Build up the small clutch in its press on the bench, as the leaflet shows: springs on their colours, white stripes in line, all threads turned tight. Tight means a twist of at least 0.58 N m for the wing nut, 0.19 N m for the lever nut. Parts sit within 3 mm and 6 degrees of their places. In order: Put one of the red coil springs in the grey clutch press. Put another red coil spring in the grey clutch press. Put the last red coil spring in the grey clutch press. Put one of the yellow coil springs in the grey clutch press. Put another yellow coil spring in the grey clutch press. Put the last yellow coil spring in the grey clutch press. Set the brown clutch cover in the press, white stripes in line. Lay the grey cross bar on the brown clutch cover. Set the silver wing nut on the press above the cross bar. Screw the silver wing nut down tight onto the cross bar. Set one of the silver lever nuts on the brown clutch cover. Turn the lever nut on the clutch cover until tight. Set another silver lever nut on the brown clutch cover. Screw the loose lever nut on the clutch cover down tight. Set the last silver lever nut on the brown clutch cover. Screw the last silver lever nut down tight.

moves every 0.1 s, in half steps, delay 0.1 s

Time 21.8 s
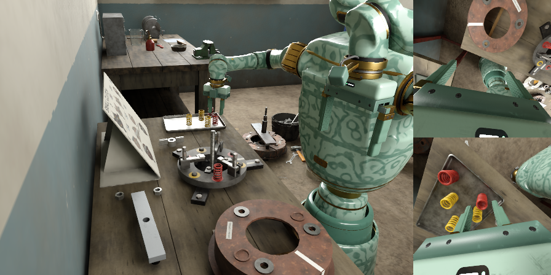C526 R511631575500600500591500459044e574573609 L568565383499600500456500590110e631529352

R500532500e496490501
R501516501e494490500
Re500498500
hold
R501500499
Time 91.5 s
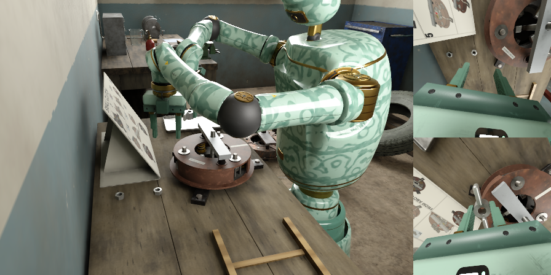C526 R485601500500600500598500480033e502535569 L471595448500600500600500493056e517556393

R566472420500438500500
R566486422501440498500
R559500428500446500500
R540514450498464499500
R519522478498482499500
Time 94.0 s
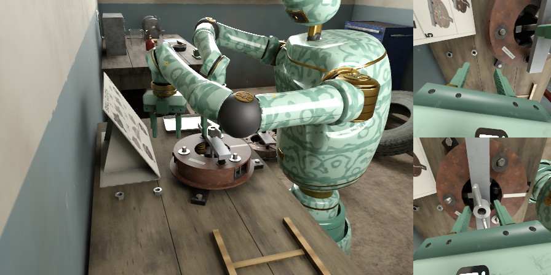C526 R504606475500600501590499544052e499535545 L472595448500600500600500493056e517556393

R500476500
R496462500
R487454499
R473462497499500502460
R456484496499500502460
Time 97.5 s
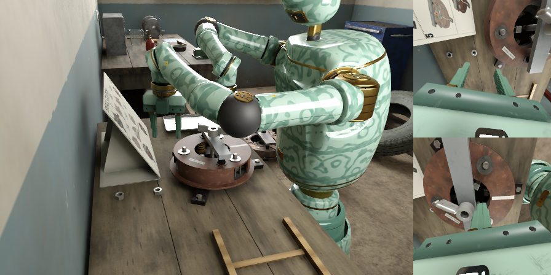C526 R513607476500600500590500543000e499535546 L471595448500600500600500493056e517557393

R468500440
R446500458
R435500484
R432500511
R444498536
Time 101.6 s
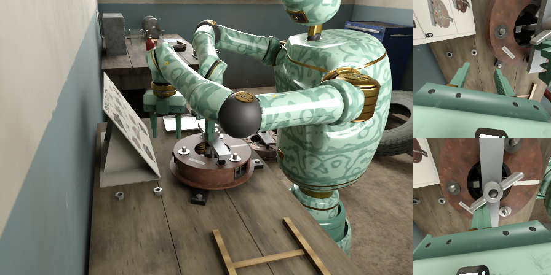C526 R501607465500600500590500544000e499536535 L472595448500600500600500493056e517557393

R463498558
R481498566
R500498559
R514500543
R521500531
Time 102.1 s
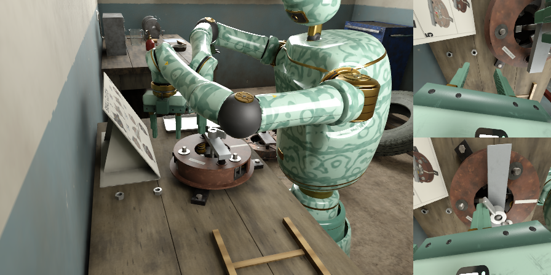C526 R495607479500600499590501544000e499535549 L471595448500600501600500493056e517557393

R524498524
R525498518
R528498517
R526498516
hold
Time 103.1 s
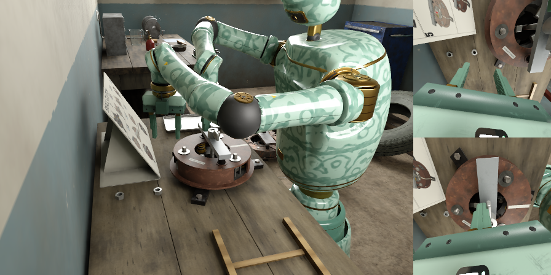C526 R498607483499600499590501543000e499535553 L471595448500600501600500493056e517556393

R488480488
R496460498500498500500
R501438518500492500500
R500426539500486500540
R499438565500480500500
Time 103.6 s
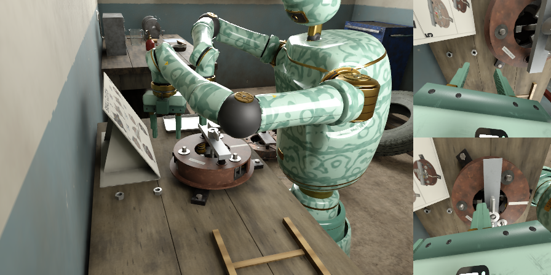C526 R496599482500600500589500546000e501530553 L472595448500600501600500493056e517557393

R501458586503478499500
R503476600503476499500
R507490602503476499500
R511502603503476499500
R513510602503476499500
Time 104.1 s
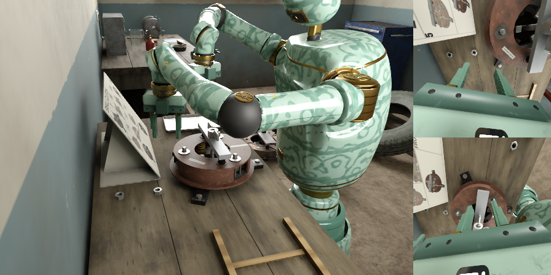C526 R496589505500600500578500563040e508525575 L471595448500600501600500493056e517557393

R517520600503478499500
R519530599502476501500
R523542591502476501500
R525552586503476499500
R525562577503478499500
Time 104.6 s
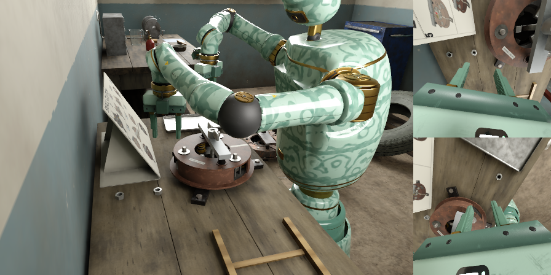C526 R501595531500600500562500579040e522532599 L472595448500600501600500493056e517557393

R523572567503478499500
R519582555503476499500
R514588541502476501500
R510594526502478501500
R508590517502480501500
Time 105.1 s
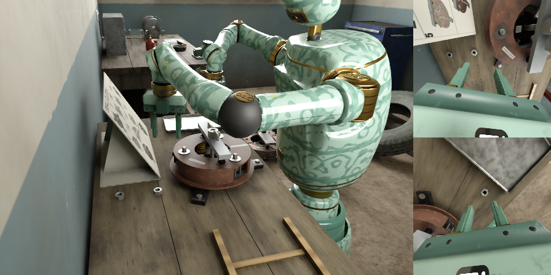C526 R507616548501600501543499590040e533545612 L472595448500600501600500493056e517557393

R505570509502486501500e492536499
R501544503e497532503
R500520500500498500500e496518498
Re498502499
hold
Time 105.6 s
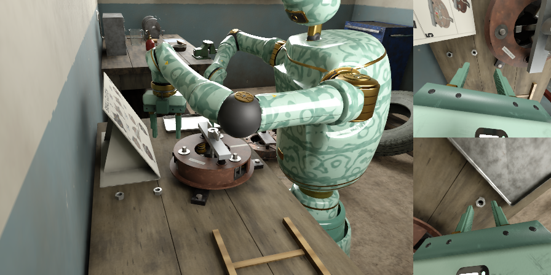C526 R508632550501600502533498594040e532553612 L471595448500600500600500493056e517556393

hold
R504508495497502501500
R506518492
R506534492497502501500
R503544493497502501500
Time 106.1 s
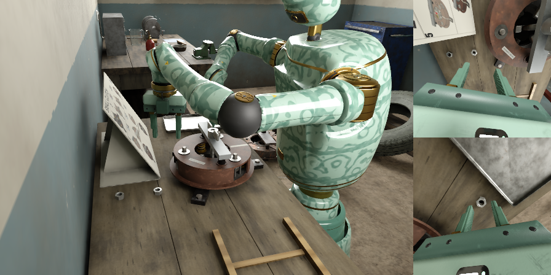C526 R508634549500600501533499594040e531554612 L472595448500600500600500493056e517557393

R502538496
R500522500
R502508501
hold
hold
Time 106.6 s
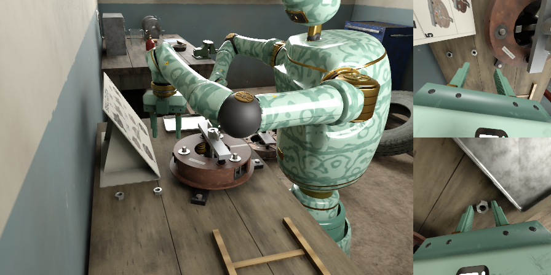C526 R508642549500600500534500594040e529557611 L471595448500600500600500493056e517557393

R500500500500500500460
hold
hold
hold
R500494500
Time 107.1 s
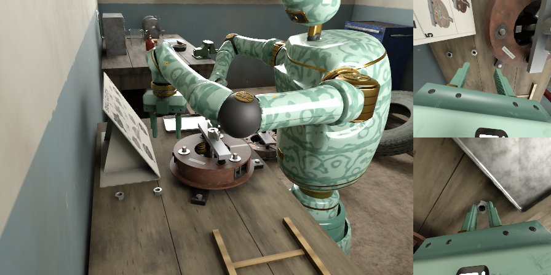C526 R508643549500600500534500594023e529557611 L472595448500600500600500493056e517557393

R501476498500498500500
R502452495500494500500
R504426482500486500500
R504410462500476500500
R504414438500470500500
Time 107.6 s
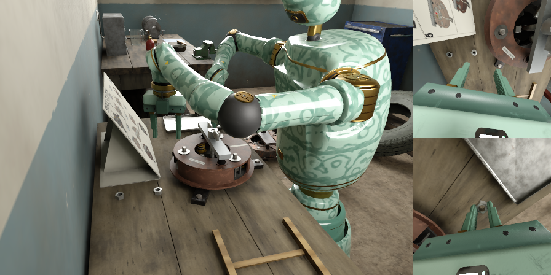C526 R509630546500600500527500596023e530553611 L472595448500600500600500493056e517557393

R504426418501468498500
R504440408501468498500
R506448399500468500500
R505458395500466500500
R506466393498466499500
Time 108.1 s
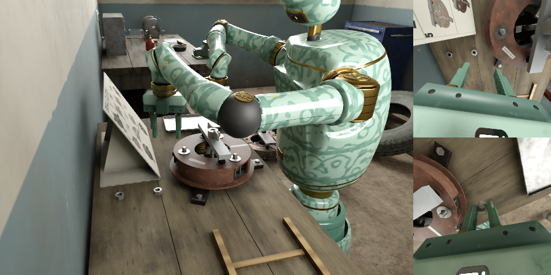C526 R509612522500600501497499600023e514542594 L471595448500600500600500493056e517557393

R505478395498468499500
R505492401498470499500
R503510429498480499500
R501522463497488501500
R501518487
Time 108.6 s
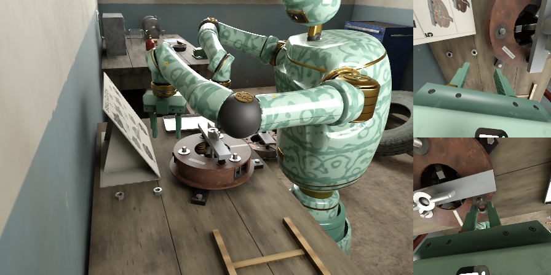C526 R510610499500600501473499596023e501538569 L471595447500600501600500493056e517556393

hold
hold
hold
R502502501
R502506501
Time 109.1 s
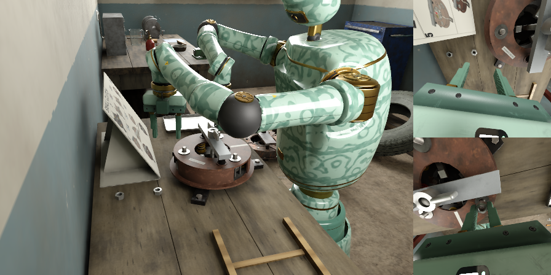C526 R510612498500600500471500596023e501539567 L472595448500600500600500493056e517557393

R504512502
R504516500
R503516499
R502516501
R502512501
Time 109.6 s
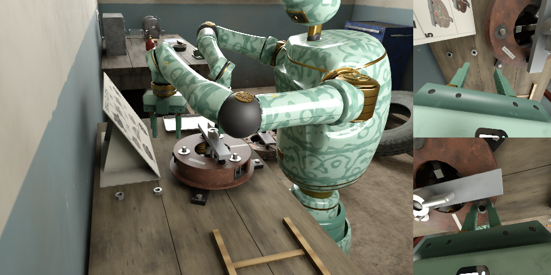C526 R510616498500600500471500596023e500541567 L471595448500600500600500493056e517557393

R502508501
R500504500
hold
hold
R500500500
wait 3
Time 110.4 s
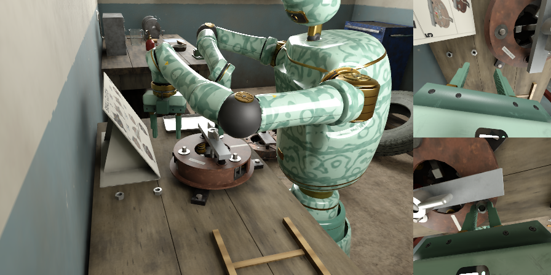C526 R510617498500600500471500596023e500542567 L472595448500600500600500493056e517557393

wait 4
R500500500500500500511
hold
hold
R502498501
R503500499
R503506499
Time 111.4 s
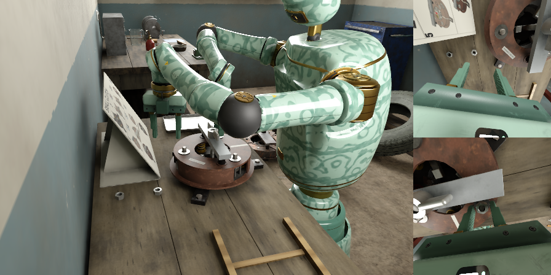C526 R510617498500600500471500596034e500542567 L472595448500600500600500493056e517557393

R502510501
R500506509
R494502513
R482500505
R475498493
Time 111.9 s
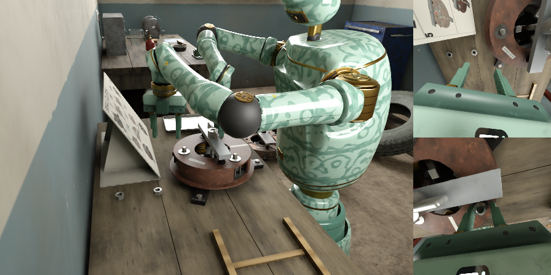C526 R510619500500600500471500596035e500543568 L472595448500600500600500493056e517557393

R482498481
R504500477
R539500491
R556498512
R539498522
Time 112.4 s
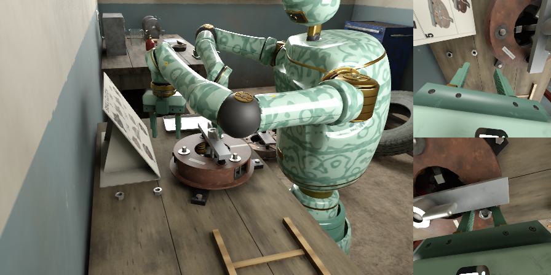C526 R510619497500600501472499596035e499543565 L471595448500600500600500493056e517557393

R503498523
R464498508
R448500490
R465498476
R498498475
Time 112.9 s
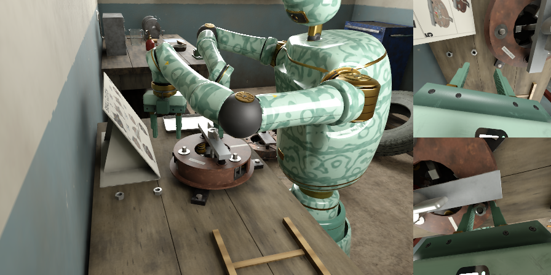C526 R509619499500600500471500596035e500543567 L472595447500600501600500493056e517557393

R536500492
R553500513
R538498523
R505498522
R465500509
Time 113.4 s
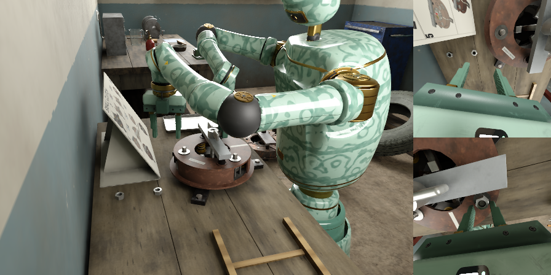C526 R514619499499600500471500596034e499543566 L472595448500600500600500493056e517557393

R448500490
R467500476
R498500475
R536498492
R553498513
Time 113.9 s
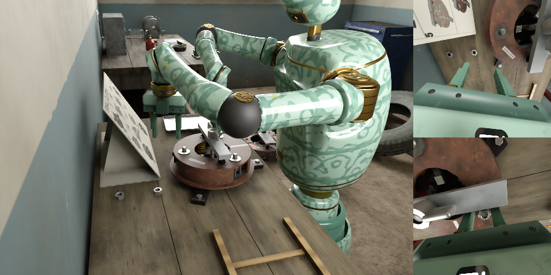C526 R508619496500600500471500596034e499543565 L471595448500600500600500493056e517557393

R538498523
R505498522
R466498507
R448500488
R465500476
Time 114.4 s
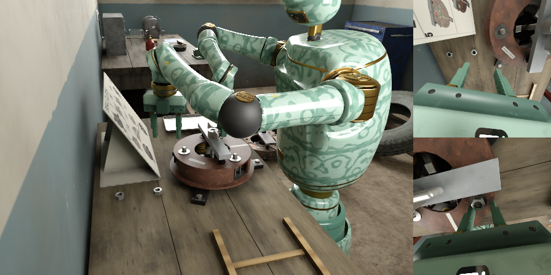C526 R512619500500600500471500596035e500543568 L472595448500600500600500493056e517557393

R497500477
R536498492
R554498511
R540498522
R505498524
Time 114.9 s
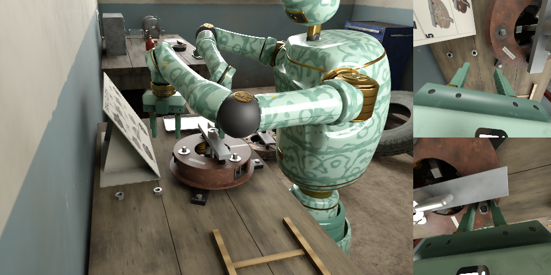C526 R513619498500600500471500596034e499542565 L471595448500600500600500493056e517557393

R465498509
R448500488
R465500476
R499500478
R538498493
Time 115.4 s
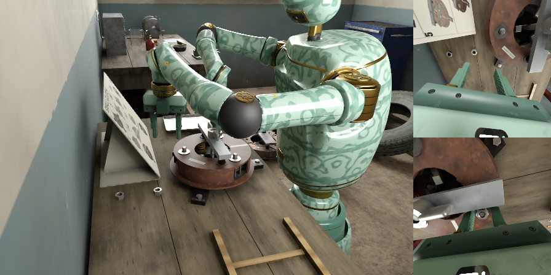C526 R507619497500600500471500596034e499542566 L471595447500600501600500493056e517557393

R553498513
R538498523
R505498522
R466500507
R448500488
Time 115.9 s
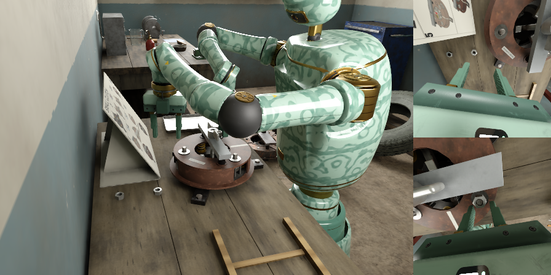C526 R514619500500600500471500596034e500542568 L472595448500600501600500493056e517557393

R467500476
R499500478
R536498492
R554498511
R538498523
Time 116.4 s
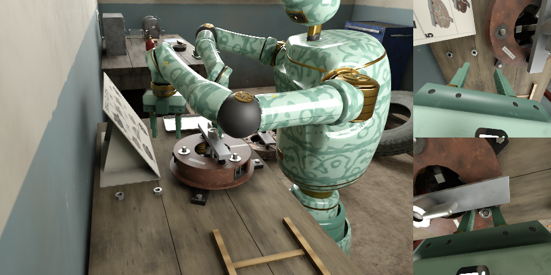C526 R510619497500600500472499596036e499542564 L471595448500600500600500493056e517557393

R505498522
R465498509
R448500488
R465500476
R497500477
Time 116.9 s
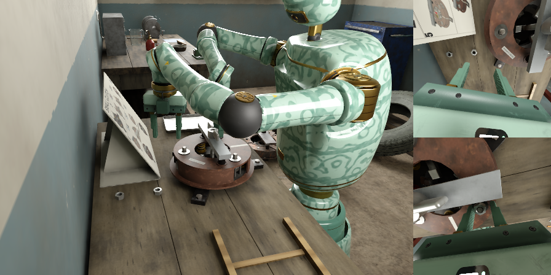C526 R509619499500600500471500596034e500542567 L472595447500600501600500493056e517557393

R536498492
R556498512
R538498523
R505498522
R465498509
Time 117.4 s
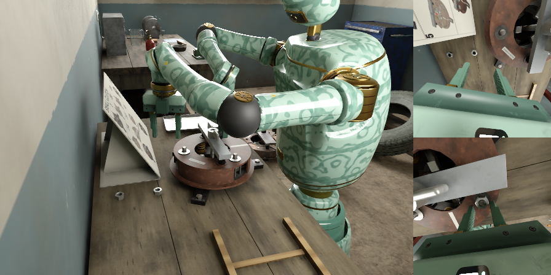C526 R514619499500600500471500596034e499542566 L471595448500600500600500493056e517557393

R448500488
R465500476
R499500478
R538498493
R555498509
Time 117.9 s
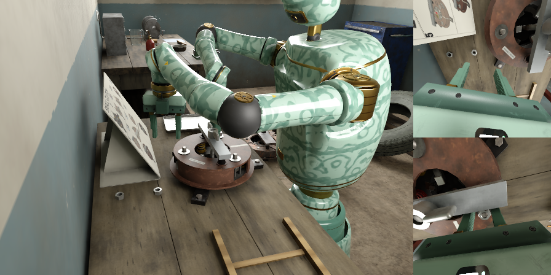C526 R507619496500600500471500596034e499542564 L471595448500600500600500493056e517557393

R537498514
R510498511
hold
hold
hold
